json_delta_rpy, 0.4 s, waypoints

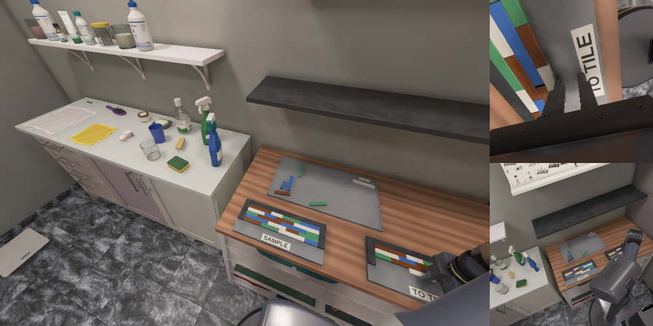R 399 -285 850, 0 7 -100, -100 -2 0, 22. Base. Camera 17 186 1535, 67 29 -68, 40 -92 0

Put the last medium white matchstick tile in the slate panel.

{"arm": {"position": {"x": -8.9, "y": -0.2, "z": 8.2}, "rotation": {"roll": 0.0, "pitch": -0.1, "yaw": 0.0}}, "base": {"forward": 0.0, "left": -0.1, "turn_left": 0.0}}
